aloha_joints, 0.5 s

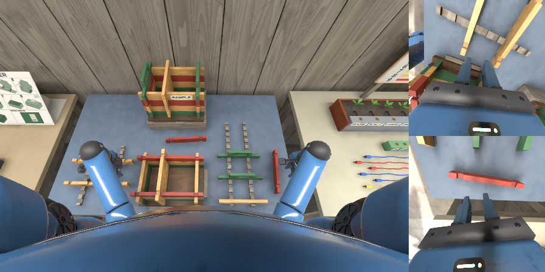R joints 33 -6 107 0 -101 45, 346 -385 120, 0 0 -100, 98 22 0, 29. L joints 32 -7 107 0 -101 -110, 345 383 119, 0 0 -100, 98 21 0, 28. Torso joints 800. Base. Head 0 62. Camera 94 0 927, 47 0 -88, 0 -100 0
[0.565, -0.116, 1.873, 0.002, -1.757, -1.926, 0.29, 0.572, -0.112, 1.874, 0.005, -1.760, 0.780, 0.30, 0.800, 0.000, 0.000, 0.000, 0.001, 1.082]

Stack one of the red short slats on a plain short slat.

[0.293, -0.044, 1.960, 0.002, -1.915, -1.692, 0.35, 0.572, -0.111, 1.873, 0.005, -1.760, 0.780, 0.30, 0.800, 0.000, 0.000, 0.000, 0.001, 1.082]
